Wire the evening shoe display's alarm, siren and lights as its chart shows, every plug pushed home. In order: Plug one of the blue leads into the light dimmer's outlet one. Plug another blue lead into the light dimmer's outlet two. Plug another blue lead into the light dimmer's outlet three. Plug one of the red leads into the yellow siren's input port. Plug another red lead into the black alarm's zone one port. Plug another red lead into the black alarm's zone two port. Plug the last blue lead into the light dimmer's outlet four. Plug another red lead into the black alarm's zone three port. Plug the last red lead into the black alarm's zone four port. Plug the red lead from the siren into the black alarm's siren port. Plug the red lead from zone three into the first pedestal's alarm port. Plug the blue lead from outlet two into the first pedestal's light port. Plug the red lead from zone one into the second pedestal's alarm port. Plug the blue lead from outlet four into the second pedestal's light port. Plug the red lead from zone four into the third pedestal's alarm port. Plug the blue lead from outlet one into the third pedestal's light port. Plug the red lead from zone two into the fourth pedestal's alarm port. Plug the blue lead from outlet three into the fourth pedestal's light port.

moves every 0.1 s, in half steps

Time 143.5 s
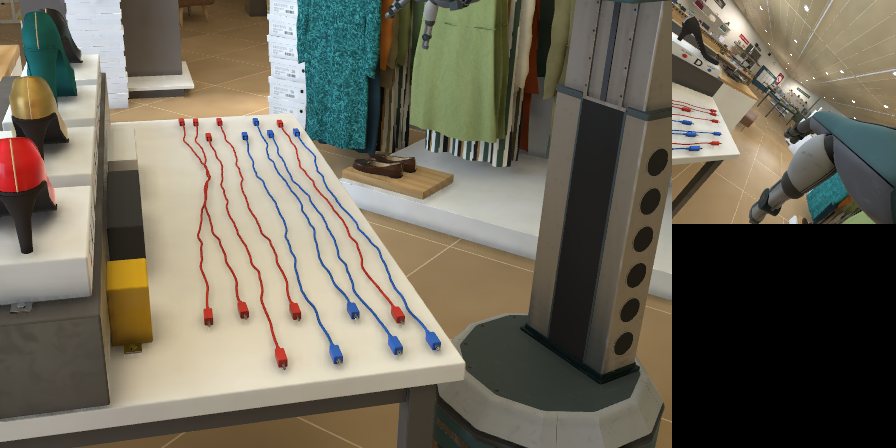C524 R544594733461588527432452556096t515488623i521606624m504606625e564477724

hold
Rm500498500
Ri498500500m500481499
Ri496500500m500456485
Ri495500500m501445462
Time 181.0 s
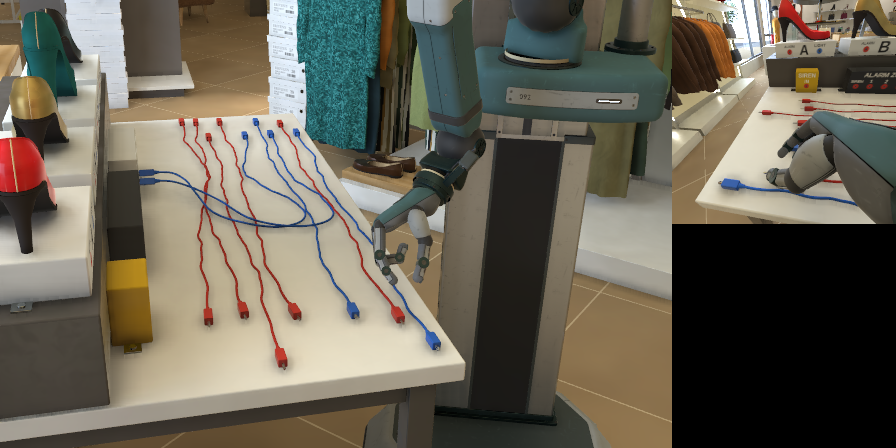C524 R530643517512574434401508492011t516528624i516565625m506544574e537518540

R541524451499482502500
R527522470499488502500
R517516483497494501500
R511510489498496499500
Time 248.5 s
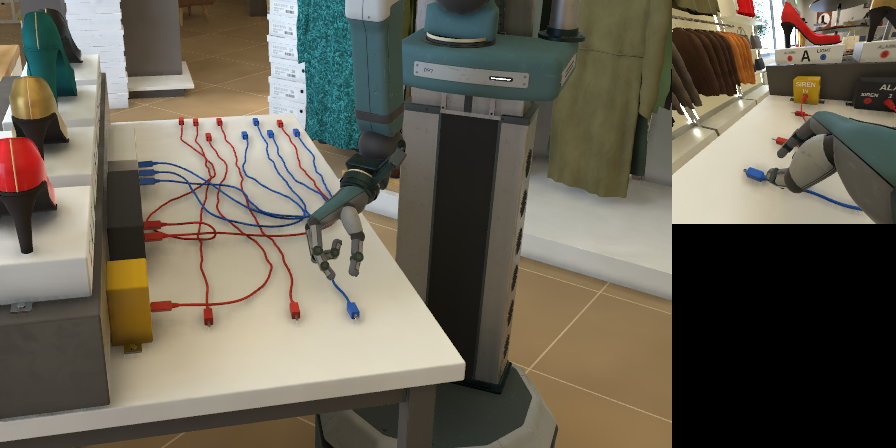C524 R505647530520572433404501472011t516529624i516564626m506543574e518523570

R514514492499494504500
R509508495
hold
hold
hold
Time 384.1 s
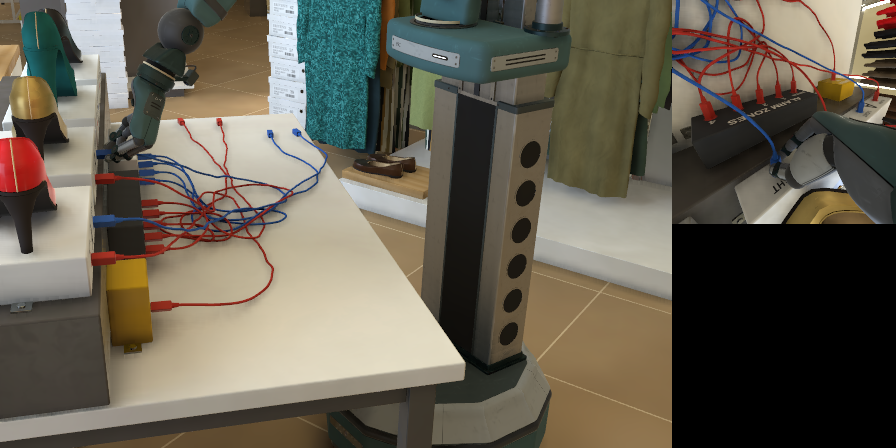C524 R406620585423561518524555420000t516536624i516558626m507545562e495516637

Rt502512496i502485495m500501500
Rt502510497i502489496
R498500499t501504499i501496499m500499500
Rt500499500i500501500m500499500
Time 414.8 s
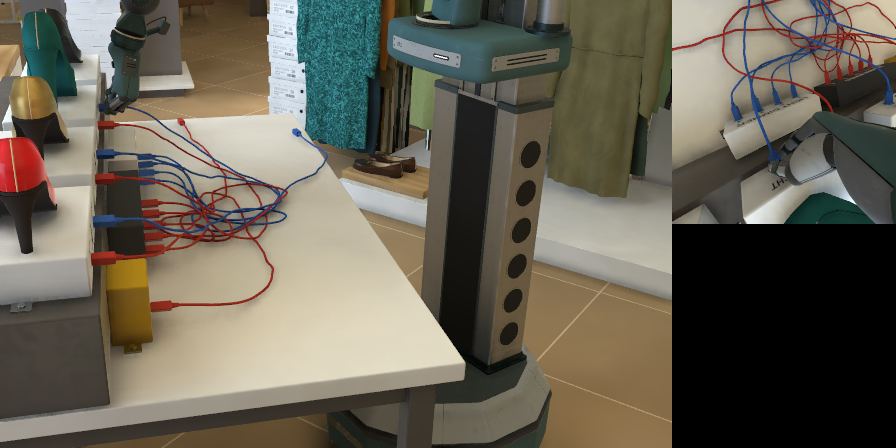C524 R387620655438566542527569432000t519538624i517559626m507545563e482517666

R490500498495506507500
R496500500497506507500
R501500503498504506500
R504502501498504506500
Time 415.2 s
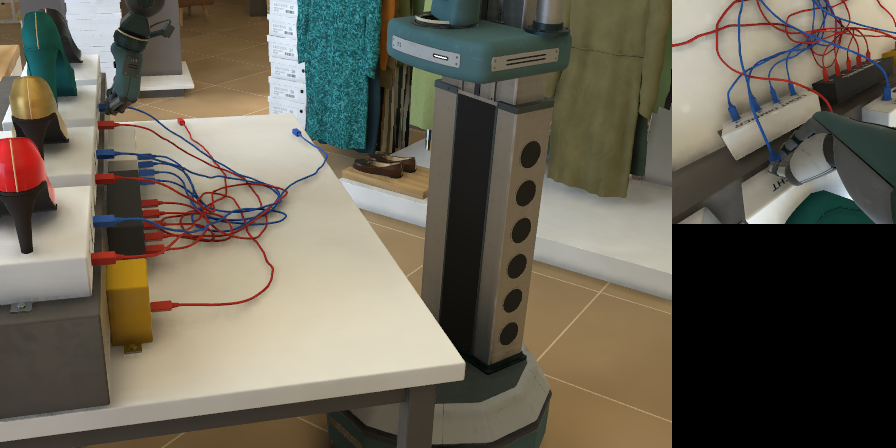C524 R388620655437565543521568430000t517538624i517559626m507545563e483515666

R506502500496504505500
Rt502528487i504471486
Rt502522491i503476490m500500499
Rt503525489i504474488
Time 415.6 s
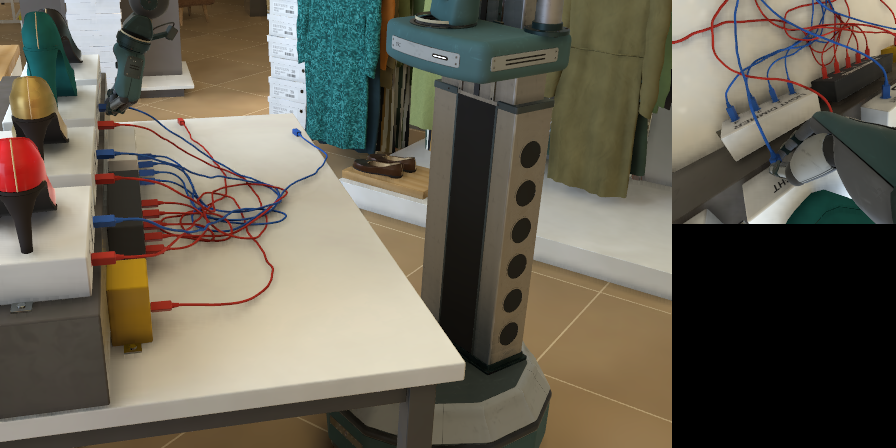C524 R388620655436564544518567428000t516538624i518559626m507545563e484514666

Rt504528487i504471486
Rt504529486i503470485
R503500499
hold
R502500501t503518493i503481493
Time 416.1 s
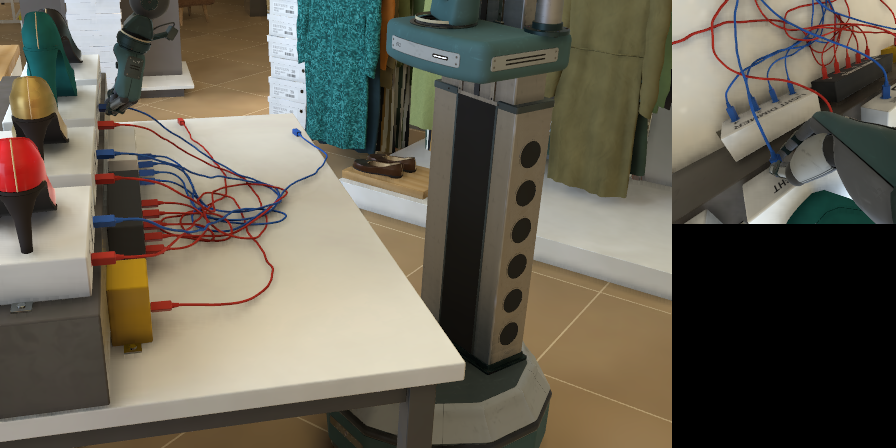C524 R388620655436564544518567428000t516538624i516559626m507545562e484514666

R500500500t500503499i500497499
R498500499t500498500i499502500
Rt500497500i499504500
R503494497t500492500i499507500m500500502
R516482491t499492500i499506499m500497504
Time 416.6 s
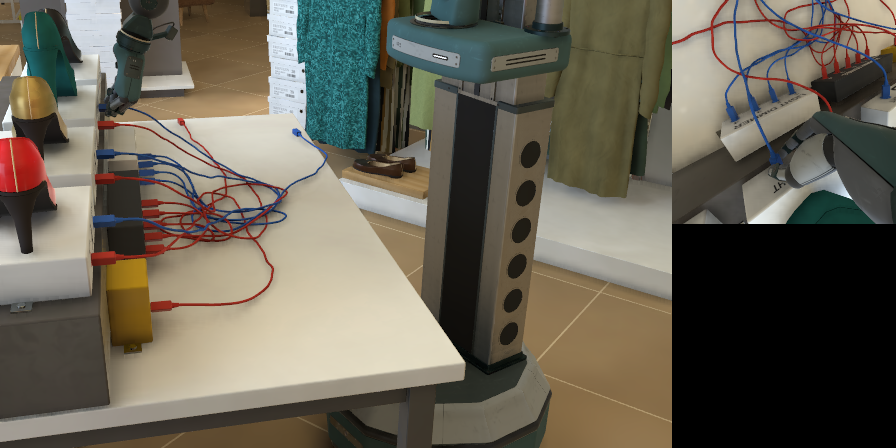C524 R388619655437564543519567428006t516533624i515564626m507545562e484514666

R530468490t499495500i500502499m500499505
R537456504497504501500m499499507
R536456529495512502500i500498500m499500506
R525470557492524503500m500501504
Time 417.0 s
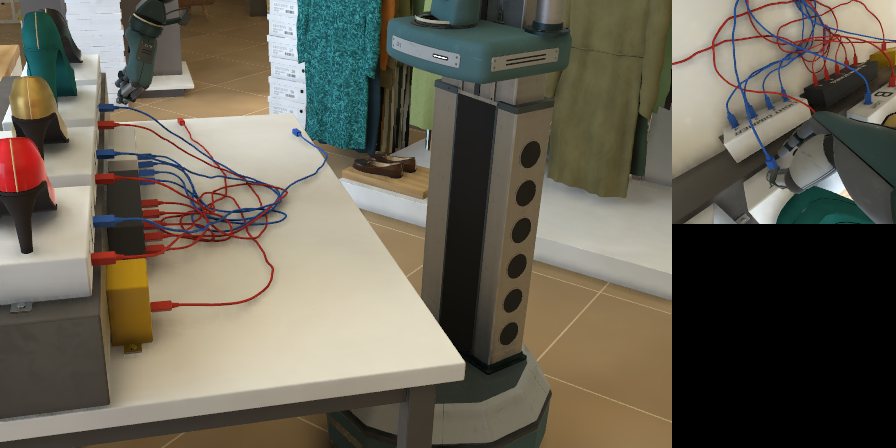C524 R396611657437564545515566426012t515528624i515566625m506543570e490504667

R513486576490530505500t500501500m500500502
R506498582490532505500m500500502
R506504578489534506500m500500502
R505510575489534506500m500500502
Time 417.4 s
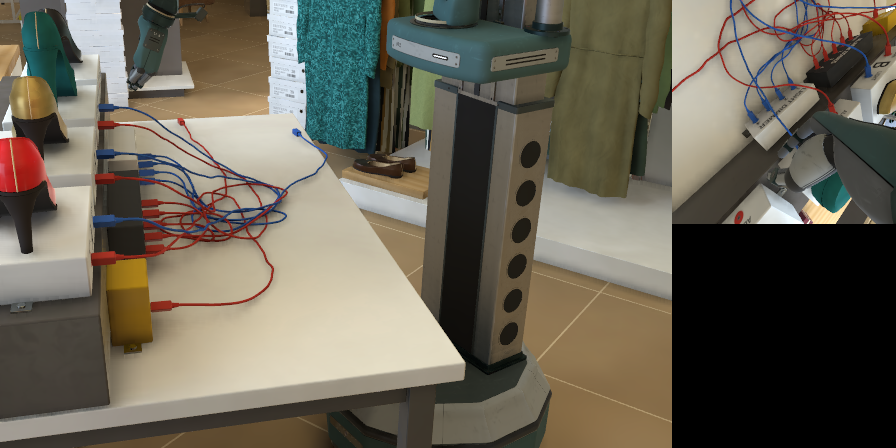C524 R398610673447565554493560420010t515529624i515565625m506543573e492500675

R504516572489532506500
R503520570489532506500
R503522568488532508500
R504522566488532508500
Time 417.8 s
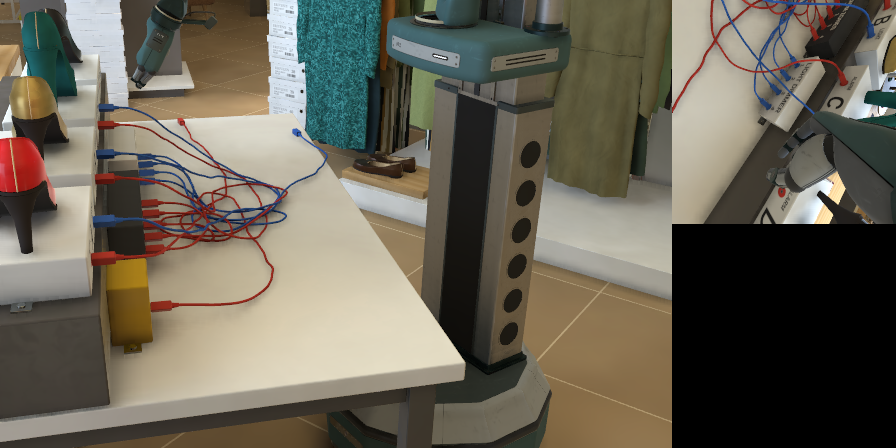C524 R399614688457568560471552420010t515529624i515565625m506543574e491501681

R502524565488532508500
R503526563488530508500
R503528563487530510500
R504528562487532510500
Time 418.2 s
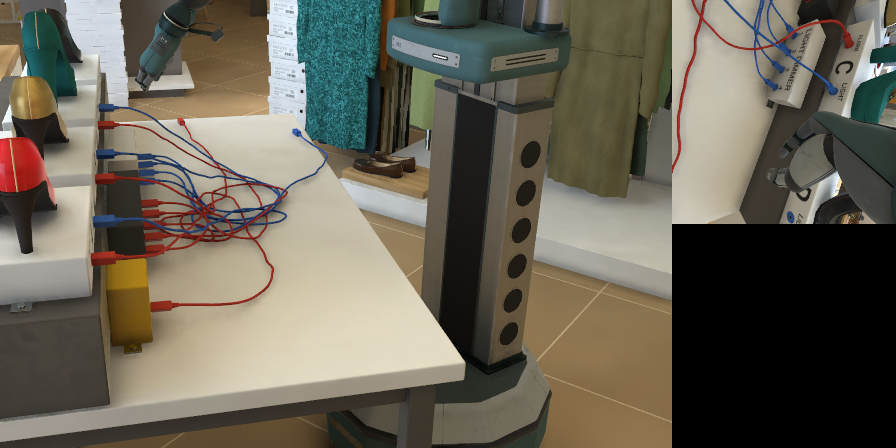C524 R400620702467571562449542425010t515529624i515565625m506543574e489503687

R506528562487530510500
R505530564487530510500
R503530563487530510500
R503530563487530512500
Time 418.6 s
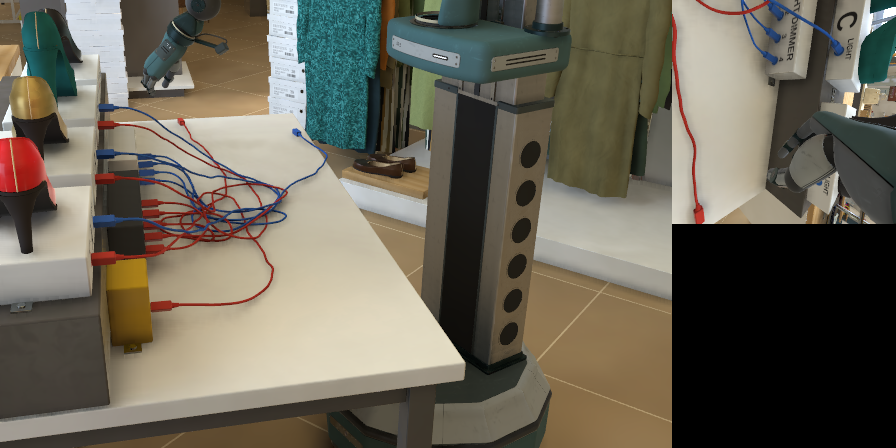C524 R402627716477575562430531436010t515529624i515565625m506543574e487508694

R504528566487530512500
R506530567489530513500
R505532569489530513500
R505534571489530513500
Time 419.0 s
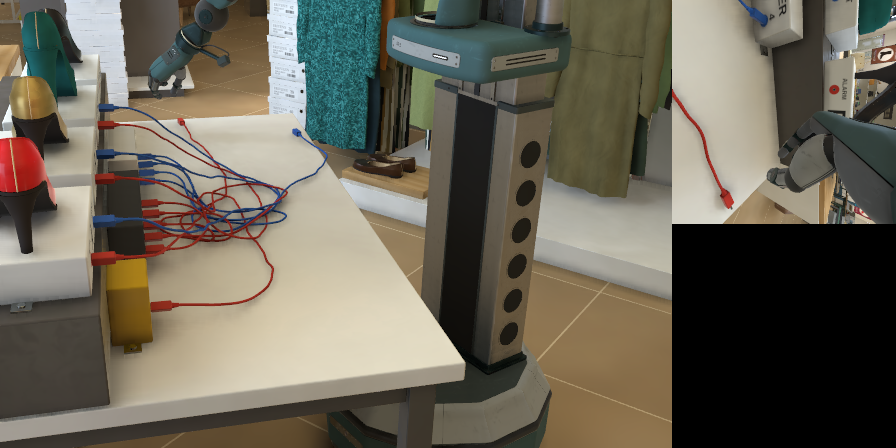C524 R403633730484579559414518452010t515529624i515565625m506543574e485514702

R506536573487530512500
R507538576489530513500
R508540574490528513500
R507538563491524512500
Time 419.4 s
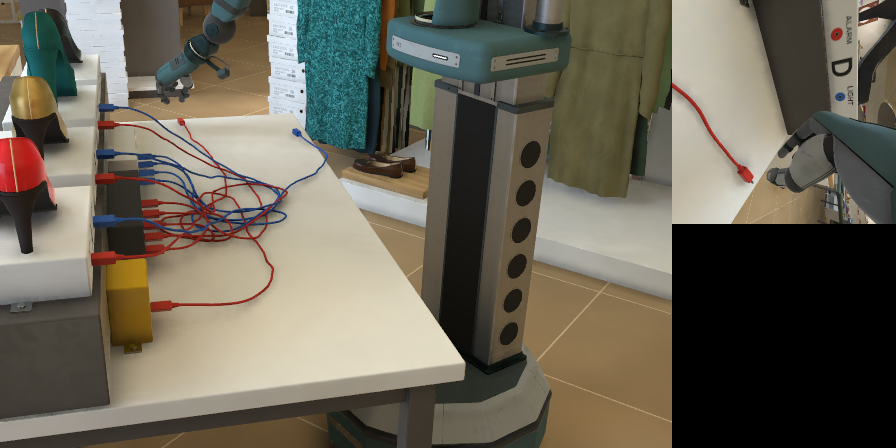C524 R404642746489583554404506471010t515529624i515565625m506543574e484522710

R506532550494518509500
R506526535496512505500
R506518522499508504500
R504510512
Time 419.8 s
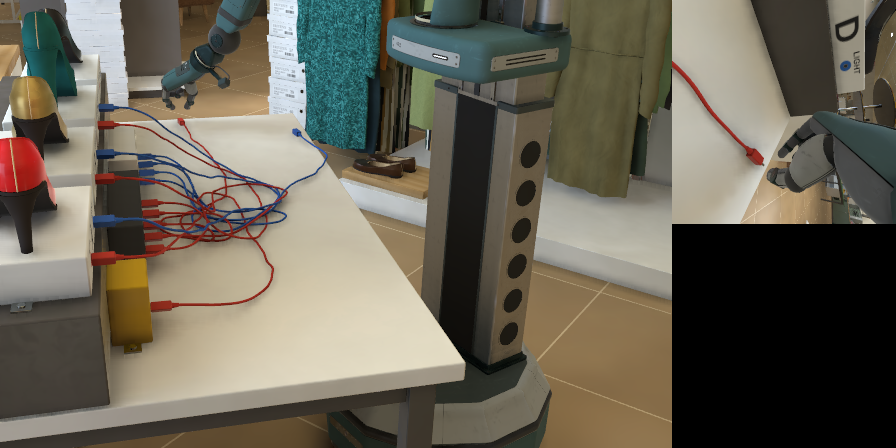C524 R405648754490585552402500481010t515529624i515565625m506543574e483528715

R502506507500502500500
hold
hold
hold
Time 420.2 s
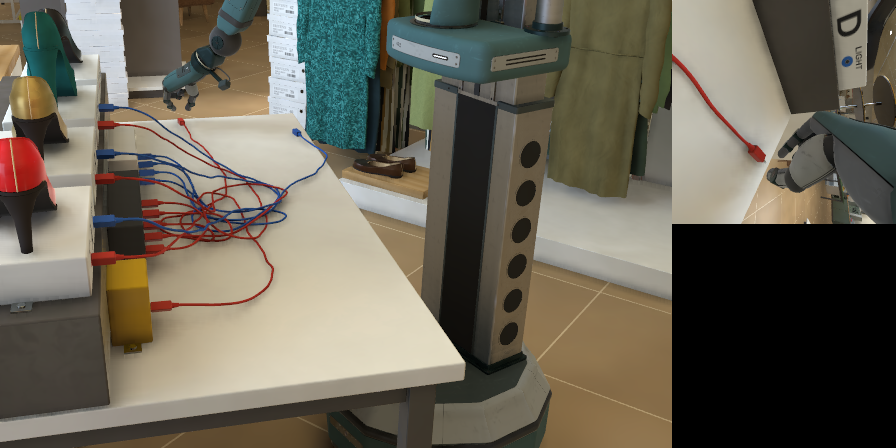C524 R406649755491585552402500482010t515529624i515565625m506543574e483529716

R501506492506496502500
R502512484509490504500
R504520478516486504500
R506526479517484505500
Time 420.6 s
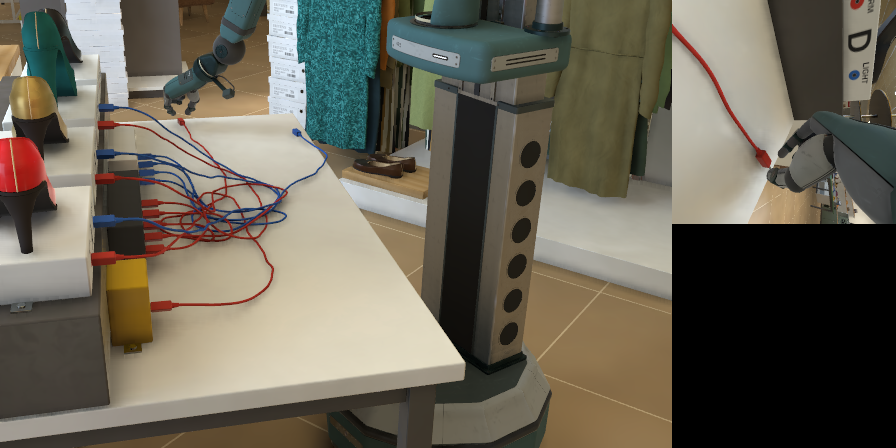C524 R406652751484580558403500474010t515529624i515565625m506543574e482531714

R507528483514488503500
R503522488
R503516493
R501508496
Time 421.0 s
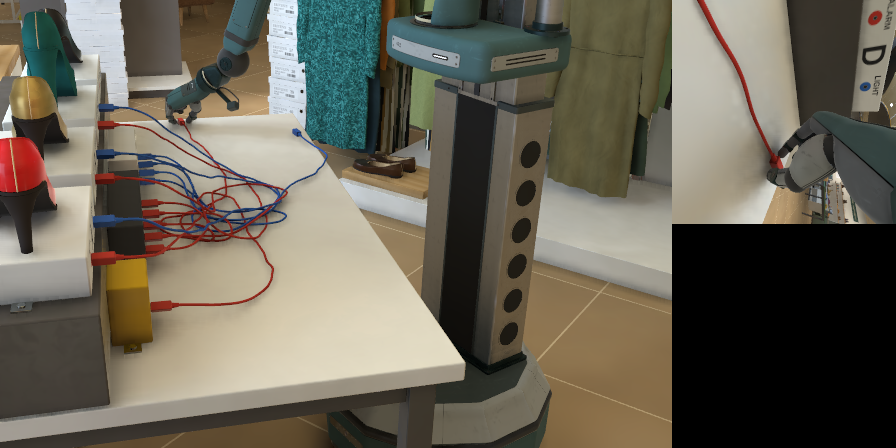C524 R407656750481577560405500470010t515529624i515565625m506543574e481534714

hold
hold
Rt501505500i501495500
hold
Rt501505500i501494500
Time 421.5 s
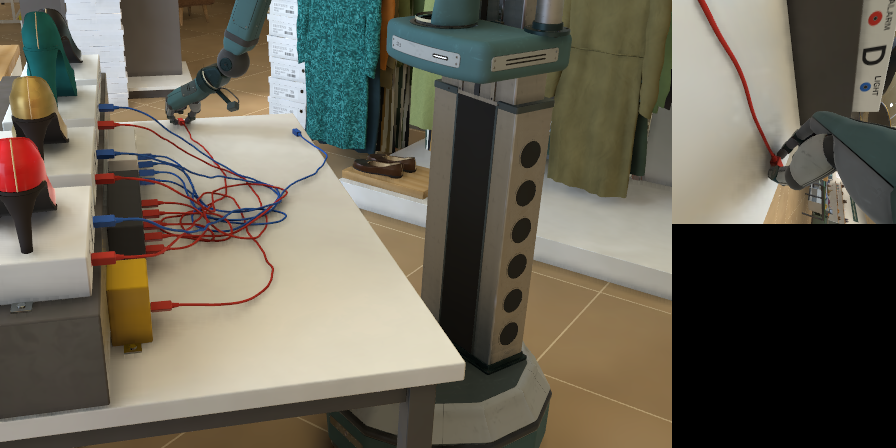C524 R407656749481577560405500470005t515533625i516562626m506543574e481535714

Rt500505500i500494500
Rt500505500i500494500
Rt500503499i500496499
Rt501509497i502490496m500500498
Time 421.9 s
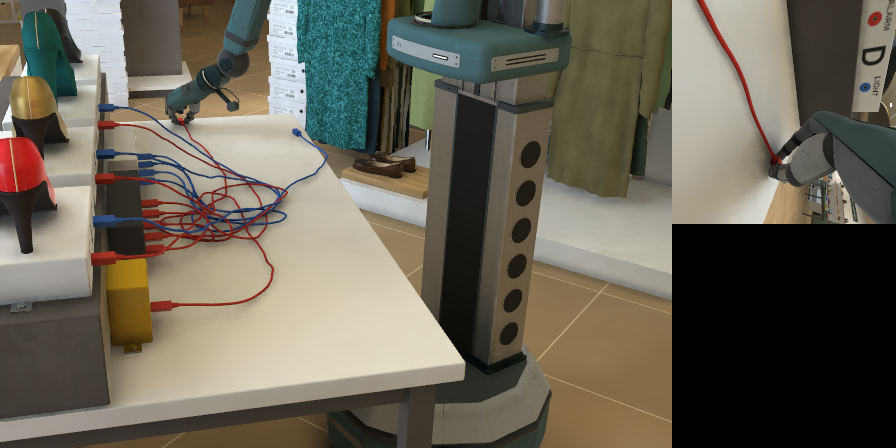C524 R407656749481577560405500470002t515534625i516559626m506543574e481535714

Rt502515494i503484493m500500497
R500498500m500500497
R500480500t502516494i503483494m500500497
R499460497503498499500t501511496i502489496m500500497
